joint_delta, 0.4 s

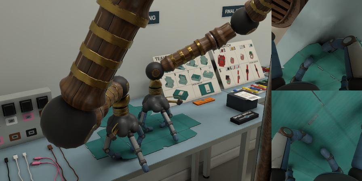R joints 25 56 -111 74 60 -65 -28, 617 -51 3, -2 0 -100, -1 100 0, 39, tips 0 -29 162, 146 0 157, 0 29 162, -146 0 157. L joints 73 32 -114 99 32 -83 -47, 503 169 12, 0 -7 -100, -1 100 -7, 43, tips 0 33 165, 146 0 158, 0 -29 163, -146 0 157. Torso joints 572. Base. Camera -293 558 590, 82 -46 -34, -50 -87 -4

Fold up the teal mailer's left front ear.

R497492498483502508490535t500482510i501500499m500517510r500500500 L486496524547504450515484t500494497i501500500m500500500r500500500 T499 B500500500
